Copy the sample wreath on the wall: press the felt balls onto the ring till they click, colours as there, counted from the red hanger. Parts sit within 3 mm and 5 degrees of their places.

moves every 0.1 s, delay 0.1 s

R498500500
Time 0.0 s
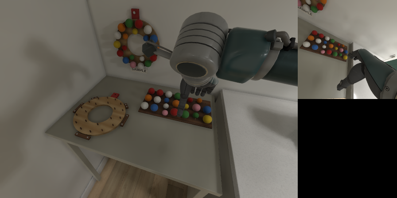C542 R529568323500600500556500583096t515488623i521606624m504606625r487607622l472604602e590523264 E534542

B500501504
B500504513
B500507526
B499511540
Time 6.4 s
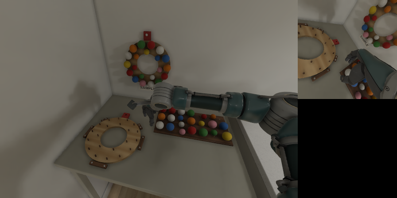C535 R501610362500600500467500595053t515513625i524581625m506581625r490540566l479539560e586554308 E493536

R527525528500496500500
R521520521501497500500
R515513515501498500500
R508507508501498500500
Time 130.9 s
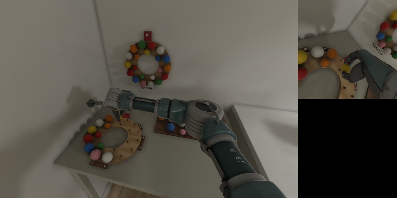C535 R459622376500600500487500599025t515527624i524566625m506566625r490542556l478542551e541569320 E493536

R499509499t502522493i498488496m499489496
R499517499t502527491i498486495m499487495
R499521499i498485495
R499516499i498486496
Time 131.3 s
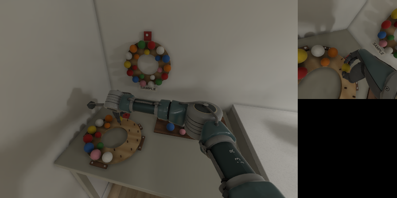C535 R459625376500600500487500599024t515527624i524566625m506565625r490542556l478542551e540571320 E493536

R499513498t503525491m500489496
R500512498t503529489i497485495m500487495
R500512499t505539482i496479493m500481492
R500513499t505540481i496478492m499480491
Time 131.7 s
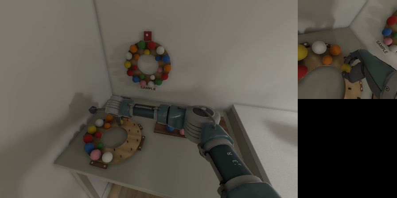C535 R459631376500600500487500599023t515528624i524566625m506565625r490542556l478542551e540574320 E493536

R500511499t505541480i496476491m499478490
R500513499t505539482i497477492m499480492
R500514499t504536484i498478492m500482492
R500512499t504534486i498481494
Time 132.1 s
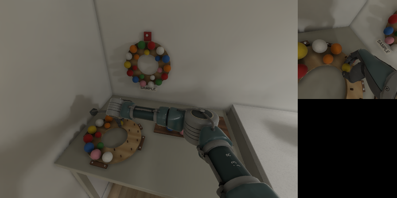C535 R458633377499600501487499599022t515528624i523566625m506564625r490542556l478542551e539576320 E493536

R501507499t504532488i498483495m500484494
R500501498t503529489i498484495m500486494e501495501
R500498498t503528490i498485495e501495501
R500496498t503526491i498486496m501487495
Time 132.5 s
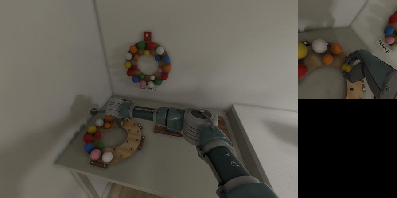C535 R458633377500600500487500599022t515528624i524565625m505564625r490542556l478542551e539575320 E493536

R500496498t502525492i498487496m500488495
Rt502524492i498488496
Rt501522493m500489495
Rt501521494i498489497m500490496
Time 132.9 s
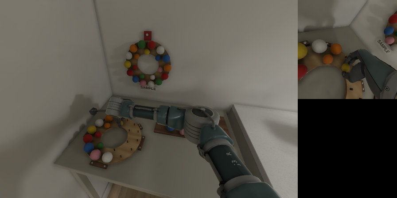C535 R459633376500600500487500599023t515527624i524566625m505565625r490542556l478542551e540574319 E493536

Rt502522493i498488497m500489496
Rt502525492i497487496m500488495
Rt501518495i498490497m500491496
R500500499t500505499i500497499m500497499
R500502499t500499500i501500500m500501500
Rt500499500i500501500m500501500
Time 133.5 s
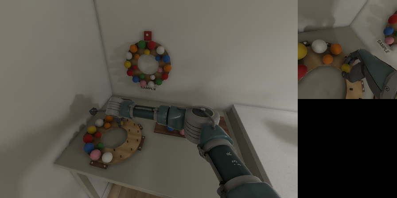C535 R459633376500600500487500599025t516526624i525567626m506565626r490542556l478542551e540574319 E493536

Rt500498500i500502500m500502500
Rt500498500i500503500m500502500
R499498498t500495500i500506500m500507500r500499502l500499501
R499492498t500494500i499506500m500507500r500499504l501498503
R500482499t500499500i499501500m500503500l501498505
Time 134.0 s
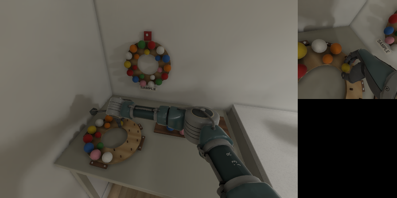C535 R459633376500600500487500599033t516523624i525571626m506569626r490542556l478541551e540575320 E493536

R505469500t500495500i499504500m500505500r500499506l500500504
R513461501t500493500i500507500m500507500l500500502
R525467503500502500500r500499505l500500502e522483501
R536479506500503500500r500500502e527487500
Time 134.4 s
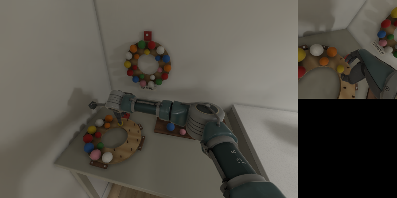C535 R461622376500600500487500599046t515517624i524577626m506577626r490540563l478540556e543570320 E493536

R547490509500504500500r500500502l500500502e535493497
R554495510500504500500e540497494
R558498510500504500500e543499491
R558499510500504500500l501500501e541501489
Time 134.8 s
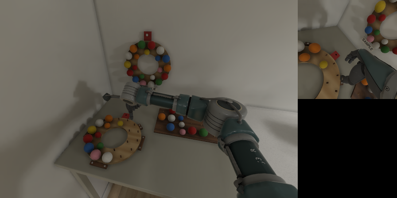C535 R479617380500600501492499600053t515513624i524580626m506580626r490540566l478540558e557566319 E493536

R557500510500504500500e539502487
R557499510500504500500e537498486
R557500510499503499500l500499501
R558499510500503499500
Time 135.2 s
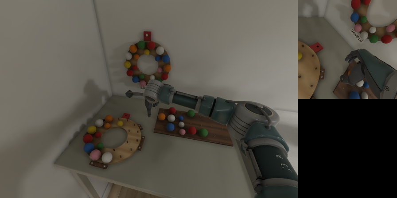C535 R502617385500600501498499600053t515513624i524580626m506580626r490540566l479540559e574566314 E493536

R558499510500504500500
R558500510500504500500
R557499510500504500500e525499483
R557498511500504500500e523498483
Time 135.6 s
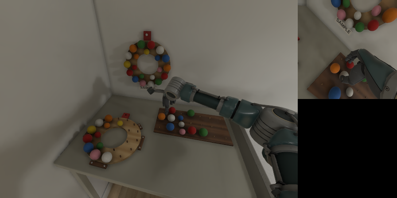C535 R525616390500600500503500600053t515513624i524580626m506580626r490540566l479539560e586566307 E493536

R558498510500504500500e521497484
R556501510500504500500e518500485
R550502509501504500500e514500488
R541505507501504499500
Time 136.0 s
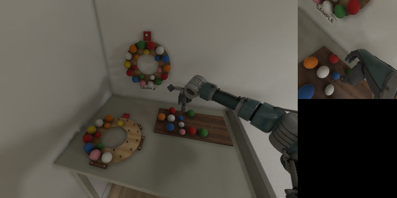C535 R549617395500600500508500600053t515513624i524580626m506580626r490540566l479539560e595565301 E493536

R530509505500503499500
R519511503
R509508501500501500500
R502503499
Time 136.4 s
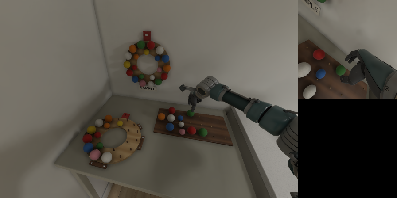C535 R562620397500600500512500599053t515513624i524580626m506580626r490540566l479539560e597566298 E493536

hold
hold
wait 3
R498499498
hold
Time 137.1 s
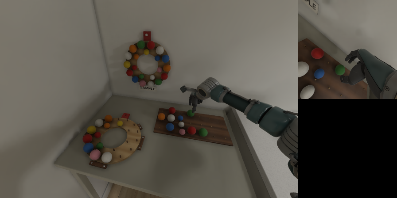C535 R563621398500600500513500599053t515513624i524580626m506580626r490540566l479539560e598566298 E493536

hold
R499501499
R499510499
R499520500
R500524500
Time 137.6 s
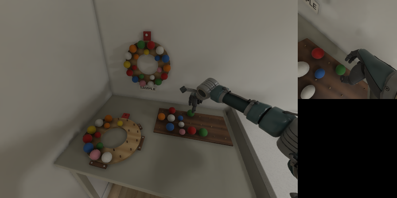C535 R563622397500600500513500599053t515513624i524580626m506580626r490540566l479539560e598567298 E493536

R500520499
R499512498
R499507498t500503500i500497500m501497500
Rt500505500i500494500m501494500
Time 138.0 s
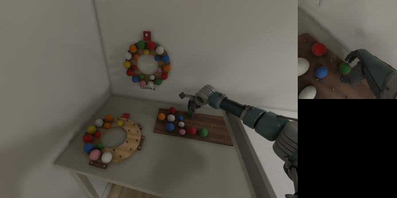C535 R563631397500600500513500599053t515513624i524580626m506580626r490540566l479539560e597570298 E493536

R499501499
R499500499t499504500i500494500m500494500
Rt499504500
Rt500504500
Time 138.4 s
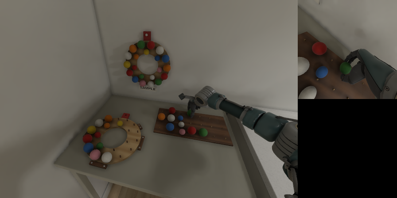C535 R563632398500600500513500599042t515518624i524574626m507574626r490540566l479539560e597571298 E493536

R500498499t500501500i499498500
R499492498t501507499i499495499m500495499r500500499l500501499
R498483498t501513497i499492498m499492497r500500497l501500497
R493471498t501517497i499490498m499491497l501500497
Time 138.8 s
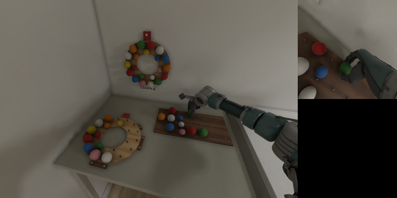C535 R563631398500600500513500599038t515519625i524572626m507572626r490540566l479539560e597571298 E493536

R487464497500501500500i499492498r500500497l501500497e498485504
R474469496t501518496i499490498m500492498r500500497l501500497
R462479496500502500500t501516497i499491498r500500497
R449490495500502500500t501514497i499492498m500493498r500500497l500500498
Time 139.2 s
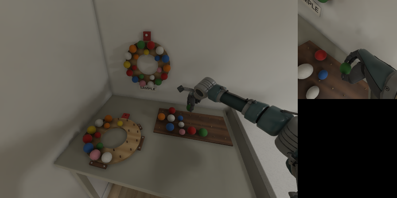C535 R558619397500600500514500599036t515520624i524571625m506570625r490540562l479539556e596566299 E493536

R442494495500503500500t501512498i499493499m500494499r500500497l500500498
R438498493500503499500t501511498i500494499m500495499l500500498e470498522
R438499493t500510498r499501498l500501498
R438499493500502500500t500509499i500495499
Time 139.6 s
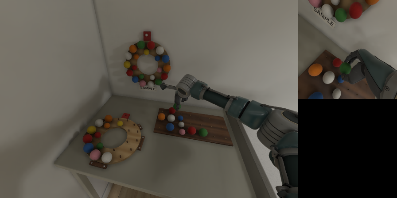C535 R536616395500600500517500598036t515520624i524571626m506571626r491540559l479539553e587565306 E493536

R438499494500503500500t500508499m500496499l500501499
R438500494500503500500t500507499i499496499r500502499l500501500
R438500493500502500500m500497499e455498518
R438500493500502500500t501507499r500501500
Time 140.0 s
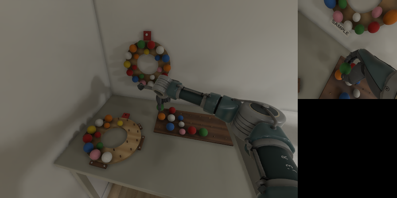C535 R512616393500600500521500598037t514519624i524571625m506571626r490541557l479541552e572566314 E493536

R438499493500503500500t501509499
R438499494t501510498i499495499m500496498
R438499494500502500500t501511498m500495498r500501499
R439499494501503500500l500501499e441498504
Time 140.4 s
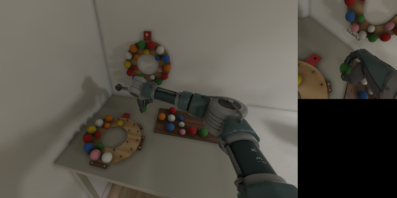C535 R487616390500600500524500597037t515519624i524571625m506571625r490542557l478541552e552566320 E493536

R439500493501503500500t501515497i499492498m500493498
R446501494501502500500t501517497i499491498
R454504494500502500500m500492498
R467507496500502500500
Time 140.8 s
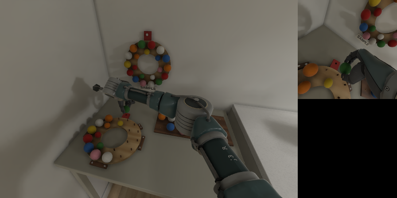C535 R464616388500600500527500596036t515520624i523571625m506570625r490543556l478542551e530565320 E493536

R477509497t501515497i499492499m500493498
R489507498501501500500t501514497i500493499m500494498
Rt501512498i500494499
Rt501510499m500496499
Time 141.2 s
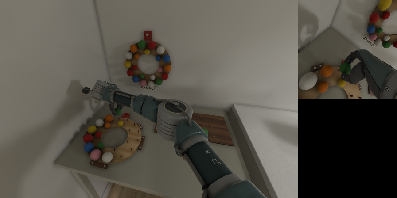C535 R454620387500600500529500596036t515520624i524571626m507570625r490543556l478542551e518567317 E493536

Rt501508499i499495499
Rt501507499i499496499m500497499
Rt501506499i499497499r500500501l501499501
Rm500498499r500499502
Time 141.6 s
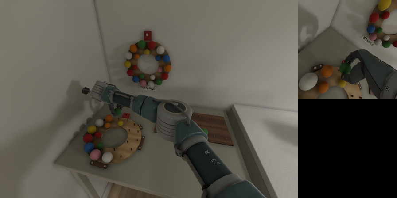C535 R454620387500600500530500595037t515519624i524571626m507571625r490543556l478542551e518567317 E493536

Rt500509498i499496499m500497499l501499502
R501500499t501514498i499494499m499495499l500500501
Rt501518497i499491499m499492498r500501499l500501500
Rt501518496i499491498l500501499
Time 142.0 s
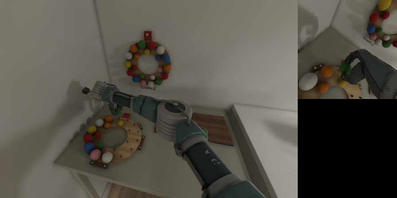C535 R454620387500600500530500595037t515519624i524571625m506571625r490542558l479541553e518567317 E493536

R500499498t501517497i499490498r500501498
Rt501512497i499492498m500494498l500500499
R500503499t501508499i500494499m500496499
R499510500t500507499i500495499
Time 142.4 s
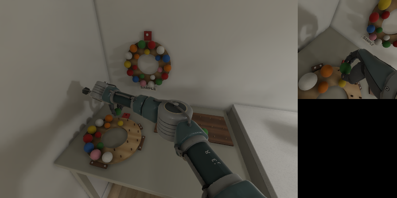C535 R454620387500600500530500595036t515520624i524571626m506571625r490543557l478542552e518567317 E493536

R499516499r499500501
R499516499t501510498
R500514499r499500500
R500513499500500500500i499495499r500500499
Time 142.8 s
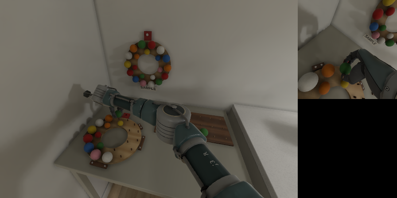C535 R454625387500600500530500595037t514519624i524571625m506570625r490543557l478542551e517570317 E493536

R500512498t502521496i498489498m500491497r500499500l501500501
R500512498t504536489i498482495m500483494r500499501
R500511498t505545481i497476492m499478491e495502499
R500511499t505543482r500501499e495502498
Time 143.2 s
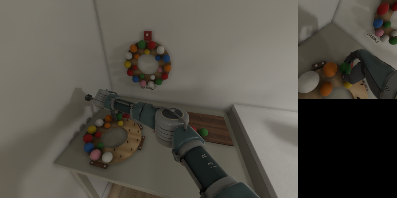C535 R454630387500600500530500595035t515521624i524571626m506570625r490542557l478542552e517573316 E493536

R500512499t505541484l500500499
R500512499t505539485i498478493m501481492
R500508499t505534488i498480494m501482493
R500503498t504530491i498483496m500485495r500500499
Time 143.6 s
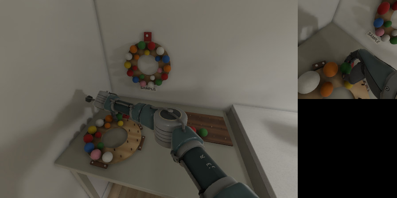C535 R454631389500600501530499595034t514521624i524570625m505570625r490543557l478542551e515573317 E493536

R500498498t503527493i498485497m499487496
R500496498t503524494i498486497m500488496
R500495498t503522495i498487497m500489497
Rt502519496i499489497m500491497
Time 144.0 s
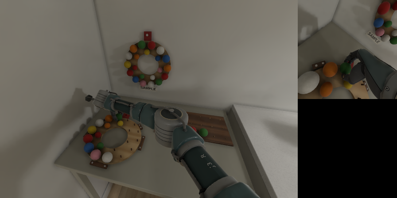C535 R454631388500600500530500595035t514520624i524570626m506570625r490543556l478542551e516572316 E493536

Rt502518496i499490497
hold
Rt502523495i498488497m500489496
Rt502520496i498489498m500490497
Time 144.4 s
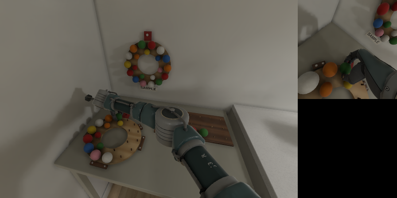C535 R454630387500600500530500595035t514520624i524570626m506570625r490543556l478542551e517572316 E493536

R500500498t501507499i500496499m500497499
R500501498t500499500i500501500m500501500
R500502498t500499500i500501500m500501500
R500500499t500498500i500502500m500501500
Rt500498500i500502500m500502500
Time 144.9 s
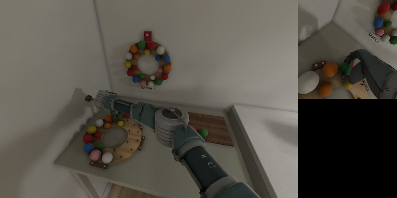C535 R454631387500600500530500595039t514518624i525572626m506572626r490543556l478542551e517572316 E493536

R500498499t500495500i500506500m500507500r500499501l500499501
R500492499t500494500i499507500m500508500r500498504l500499504
R501484499t501497500l500499503
R505475499500499500500r500499507l501499505
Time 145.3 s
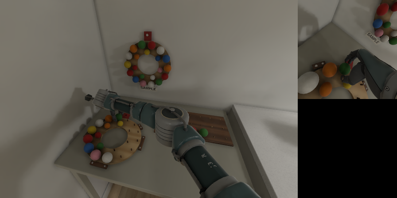C535 R454629387500600500530500595051t514513624i524579626m506579626r490541559l478540554e517572316 E493536

R512470500500498500500l501499504
R524473503500496500500r500500504l501499504
R536481506500494500500r500500502e541491508
R548490508500492500500e552495507
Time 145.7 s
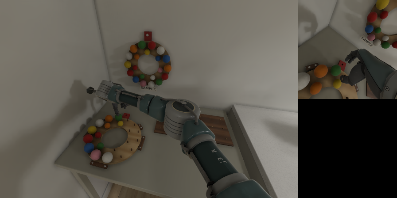C535 R461619389500600500526500597053t515513624i524580626m506580626r490540565l479539559e524567319 E493536

R555495509500492500500r500500501l500500501e556496504
R558498509499492500500
R559498510499492500500
R558499510500492500500
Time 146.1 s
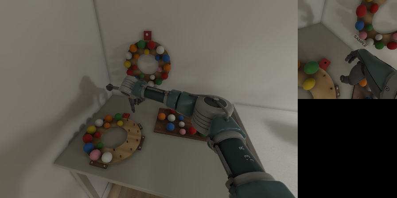C535 R482616393500600500515500599053t515513624i524580626m506580626r490540566l478539560e546565321 E493536

R558499510500492500500
R558499510500492500500e543500489
R558500510500492500500e541498487
R558499510500492500500
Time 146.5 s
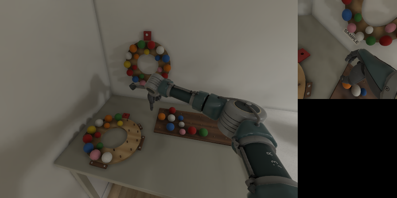C535 R506617398500600500504500600053t515513624i524580626m506580626r490540566l478539560e565566317 E493536

R557500509500492500500
R552501509500493500500
R543505507500493500500
R530509505500493500500
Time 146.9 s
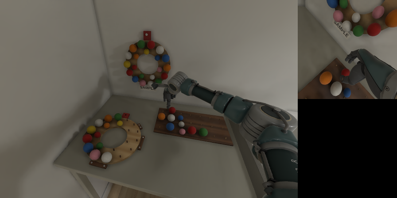C535 R528617402500600500493500600053t515513624i524580626m506580626r490540566l478539560e579566311 E493536

R520512503501495500500
R510509500
R503503499
hold
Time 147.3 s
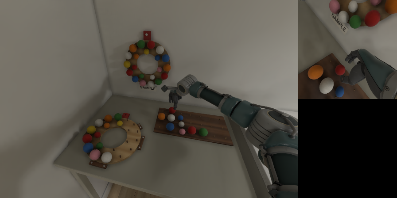C535 R535621403500600500487500599053t515513624i524580626m506580626r490540566l478539560e583568308 E493536

hold
hold
hold
R499511499500499500500e497501502
R499522499e496506502
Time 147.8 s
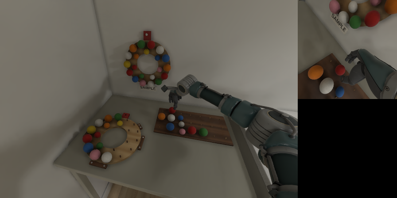C535 R535621404500600500487500599053t515513624i524580626m506580626r490540566l478539560e584568308 E493536

R499526498
R499520498
R499512499
R499507499t500503500i500497500m500496500
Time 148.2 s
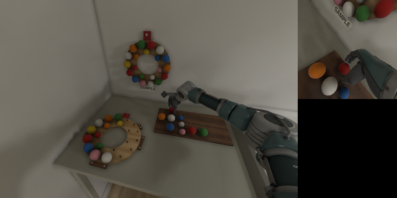C535 R535630403500600500486500599053t515513624i524580626m506580626r490540566l478539560e583571308 E493536

Rt500505500i500495500m500494500
R499501498t500505500i500495500
Rt500505500i500494500m500494500
Rt500504500
